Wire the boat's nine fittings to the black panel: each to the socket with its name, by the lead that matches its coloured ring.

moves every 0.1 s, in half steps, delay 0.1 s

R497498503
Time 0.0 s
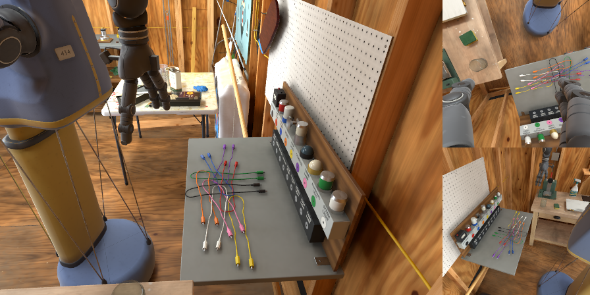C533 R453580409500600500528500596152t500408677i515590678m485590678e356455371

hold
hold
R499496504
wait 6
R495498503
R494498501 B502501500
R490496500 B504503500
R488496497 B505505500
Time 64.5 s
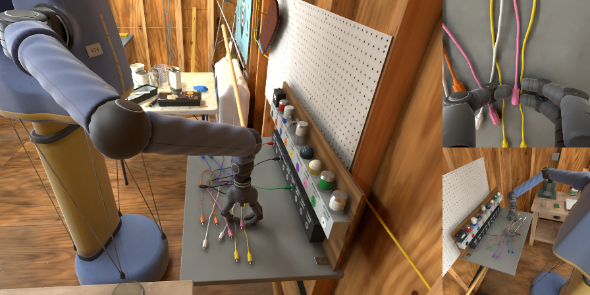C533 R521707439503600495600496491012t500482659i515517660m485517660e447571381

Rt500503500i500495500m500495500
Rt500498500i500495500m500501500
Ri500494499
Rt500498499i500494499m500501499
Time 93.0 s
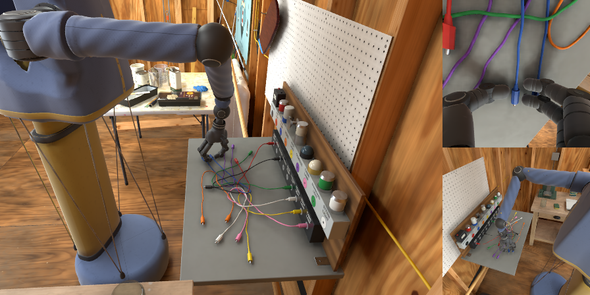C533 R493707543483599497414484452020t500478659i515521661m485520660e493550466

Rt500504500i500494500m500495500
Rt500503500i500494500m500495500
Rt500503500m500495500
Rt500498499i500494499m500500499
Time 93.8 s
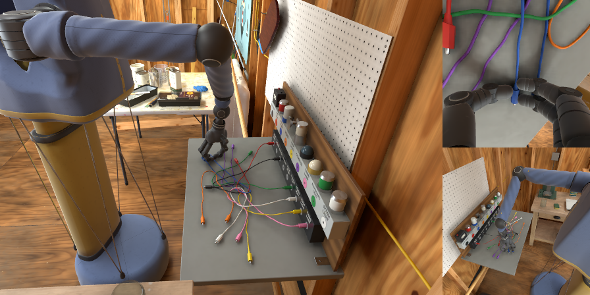C533 R493707543483599497414484452006t500483658i515510660m485513660e493550467

hold
hold
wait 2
R500482502
R500460500501502496500
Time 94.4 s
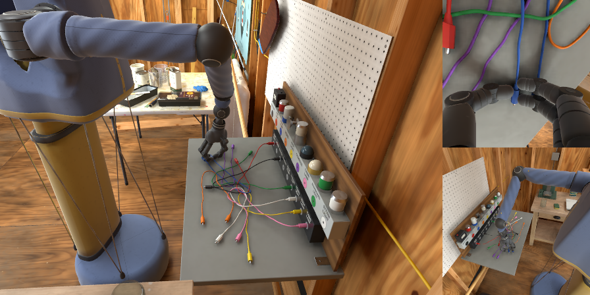C533 R493707543483599497414484452006t500484659i515510661m485513660e493550467

R508436494505508489500
R520424484508520483500
R554436463507544487500
R586458442504564493500
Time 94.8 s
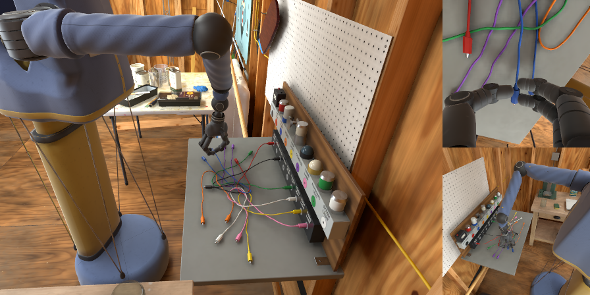C533 R496695542491600501410492458006t500484659i515511661m485513660e491541457

R602474434502576499500e477510413
R604480432502580499500e478516427
R604482434502578499500e480518438
R602480434500578498500e482518446
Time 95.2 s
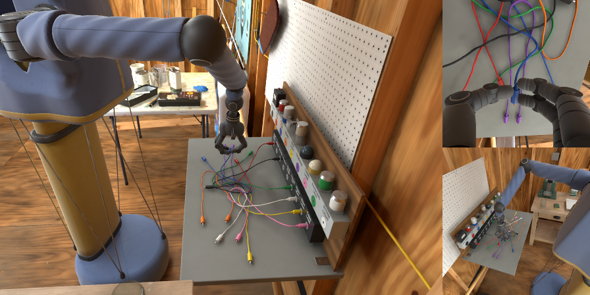C533 R517688528497600507401496511006t500484659i515511661m485513660e486542439

R602480434501580496500e483520457
R600482433499580496500
R596488432499580496500
R586500430499580496500
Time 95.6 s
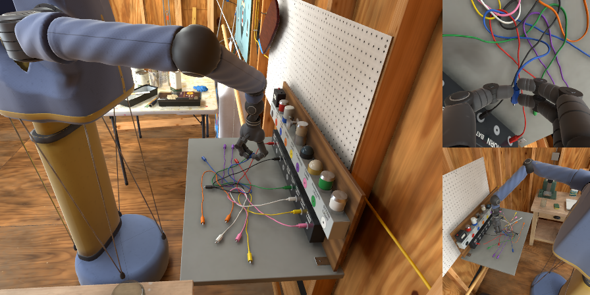C533 R540684513503600508425497566006t500484659i515511661m485513660e482545429

R566522429499578496500e490544479
R543540432499574498500e492552484
R529546445497558497500e494552492
R527544465497540497500e499544506
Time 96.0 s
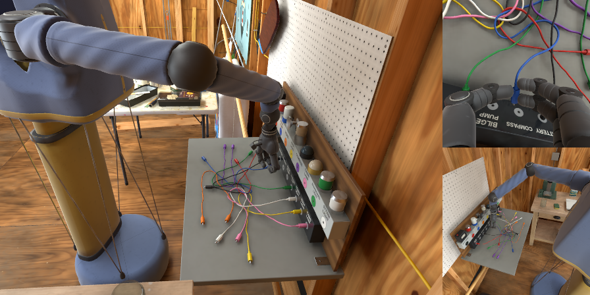C533 R555688496509600504475498597006t500484659i515511661m485513660e480554423

R530528485499520498500
R533514500499506498500
R522502503
hold
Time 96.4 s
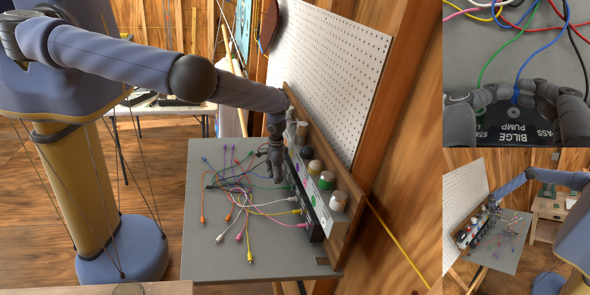C533 R562695491510599501494499600006t500484659i515511661m485513660e481560426

hold
hold
hold
hold
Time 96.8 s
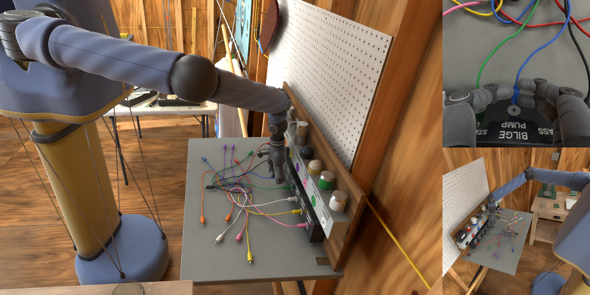C533 R563695491511599501494500600006t500484659i515511661m485513660e481561426

hold
hold
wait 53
R510498502500496502500
R520500503500494502500
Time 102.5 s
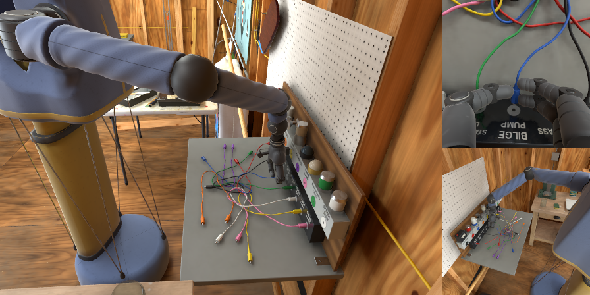C533 R563695491511599501494500600006t500484659i515511661m485513660e481561426

R522500503
R519498505500498500500
R522494503
R522494503
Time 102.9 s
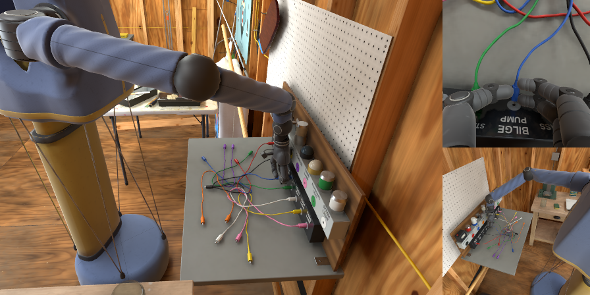C533 R567696491509600501490500600006t500484659i515511661m485513660e483561430

R521492499t500505497i500494496m500496498
hold
Rt500505497i500492495m500494497
Rt500506497i500491495
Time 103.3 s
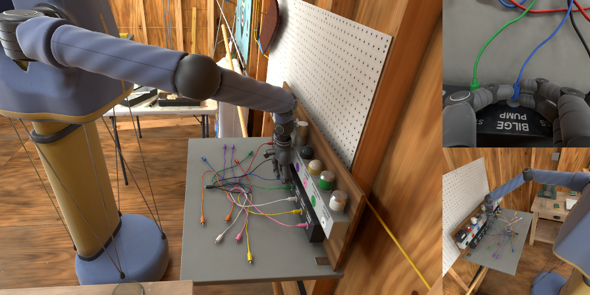C533 R569696492509600501490500599007t500484659i515514662m485514660e483562432

R510492500
R502492500t500507496m500493497
R492494500
R484494500t500508496i500491495
R475496500t500509495m500492497
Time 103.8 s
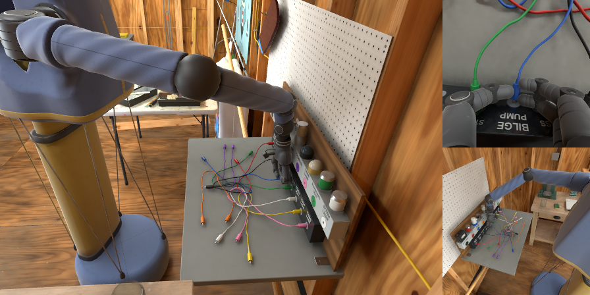C533 R568696491510600501490500600006t500484659i515512661m485513660e483562431

R473496500m500492496
R477496501t500510494
R485498503i500492496m500491495
Rt500511493
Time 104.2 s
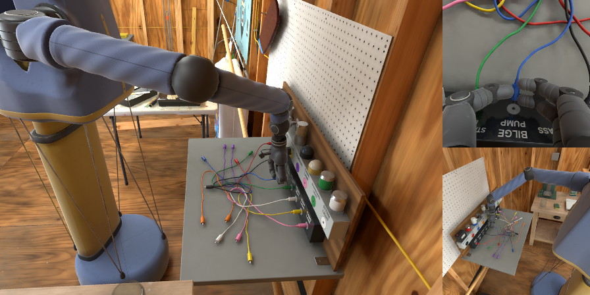C533 R563695491510599501490500600005t500484659i515511661m485513660e481561427

hold
hold
Rt500512492i500491495m500490495
hold
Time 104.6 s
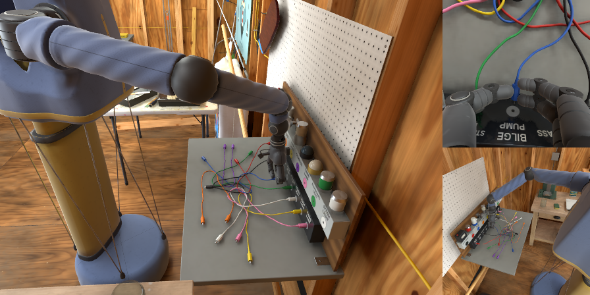C533 R563696491510600501490500600005t500484659i515511661m485513660e481561427

R496496501t500513491m500489494
R483492502e499496496
R467490500t500514491i500490495m500488494e493488484
R457488500e491494477
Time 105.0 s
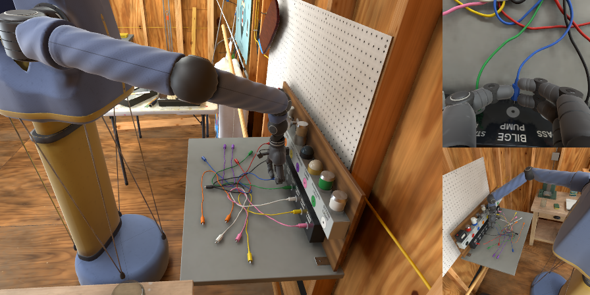C533 R561695491510600501490500600005t500484659i515511661m485513660e481561426

R457488500t500515490i500489494m500487493
R471492501
Rt500516489m500487492
hold
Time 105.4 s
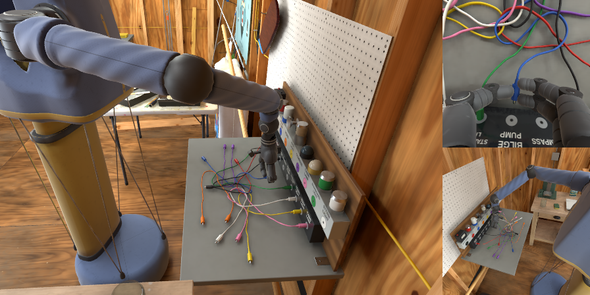C533 R553694490510599501490500600005t500484659i515511661m485513660e478559420

hold
hold
R498478501
R496456501
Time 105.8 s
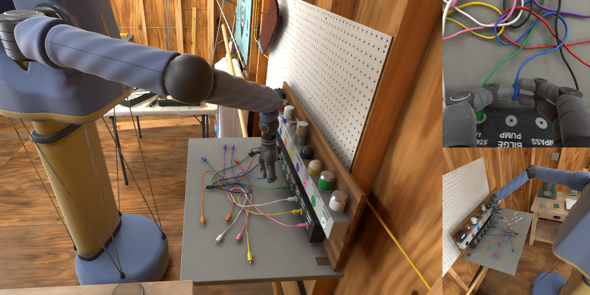C533 R554694491510600501490500600005t500485659i515511661m485513660e478559420

R481440495
R458436488t500517488m500486492
R422454473t500518487i500488493m500485491e469466441
R391480464t500519486i500486492m500483490e456480426
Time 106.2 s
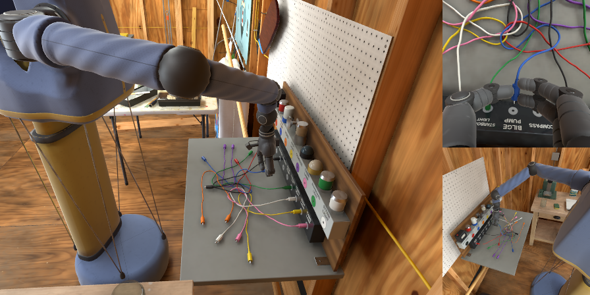C533 R549683489510599501490500600005t500485659i515511661m485513660e475552414

R378502459t500520485e447498420
R377514457500500502500
R378528459m500482489
R382540462e448528441
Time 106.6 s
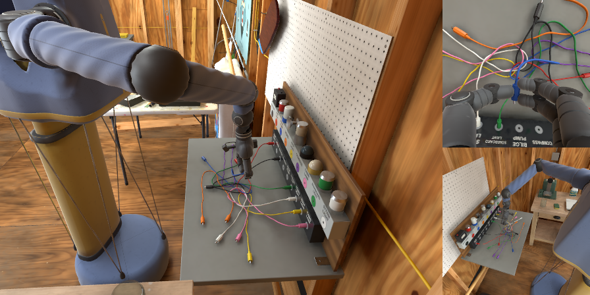C533 R524682480511599501490500600005t500485659i515511661m485513660e464549397

R389552464e449534445
R401562466e453542454
R435568479e471544475
R469572491
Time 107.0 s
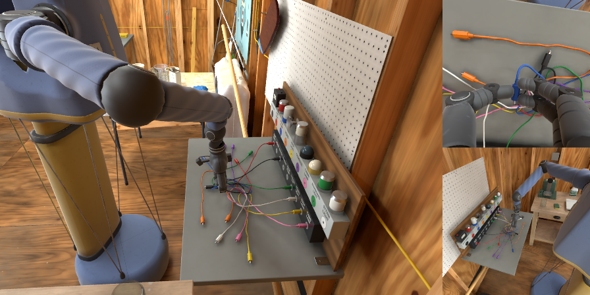C533 R500693472510599501490500600005t500485659i515511661m485513660e453556385

R492554500
R497534503
R499514504
hold
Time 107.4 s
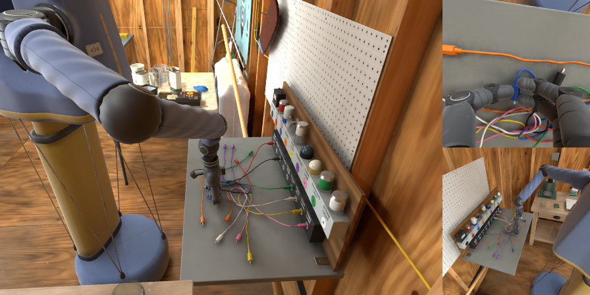C533 R497706470509600501490500600005t500485659i515511661m485513660e452564385

hold
Rt500517488i500488494m500485491
Rt500508496i500495498m500493497
Rt500499500i500501500m500501500
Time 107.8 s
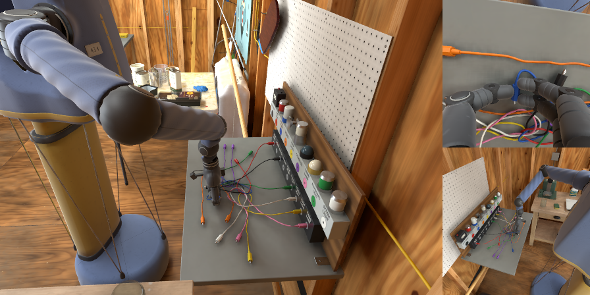C533 R496706470509600501490500600005t500485659i515511661m485513660e452565385

Rt500498500i500502500m500502500
Rt500497500i500504500m500503500
Rt500496500i500505500m500504500
R498498501t500492500i500511499m500507500
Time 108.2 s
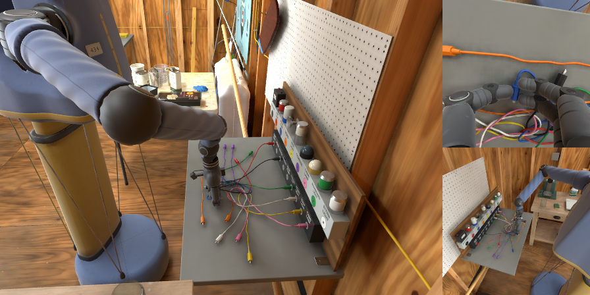C533 R496706470509600501490500600008t500483659i515513661m485515660e452565385

Rt500494500i500509499
Rt500497500i500505500m500504500
Ri500501500m500501500
R500496502
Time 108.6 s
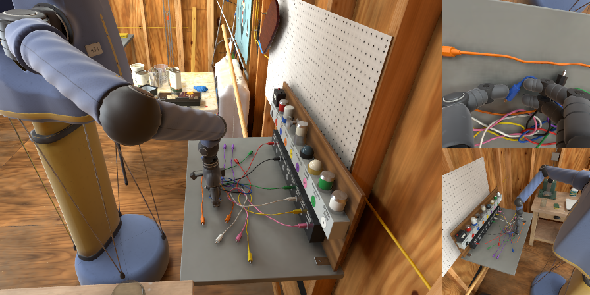C533 R496707470509600501490500600023t500476659i515522660m485521660e452565385

R499484504
R501468504
R505456503
R510450502t500501500e502464499
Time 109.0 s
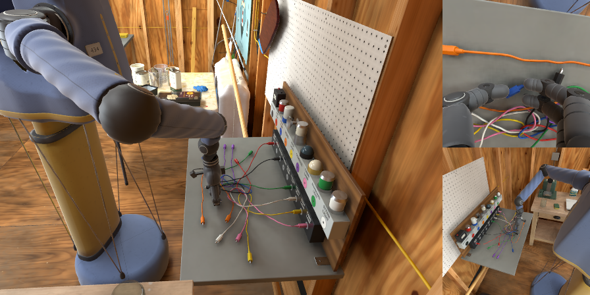C533 R497703470510600501490500600022t500476659i515522660m485521660e452563384

R514456501498500500500e504466499
R514470503
R510484502
R503492503
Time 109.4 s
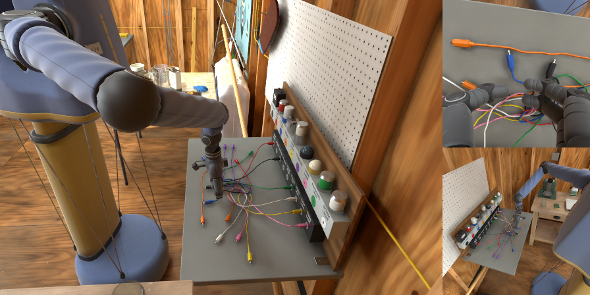C533 R499695470510600501490500600022t500477659i515522660m485521660e453557384

hold
hold
R499492520500492500500
R502486546500482500500
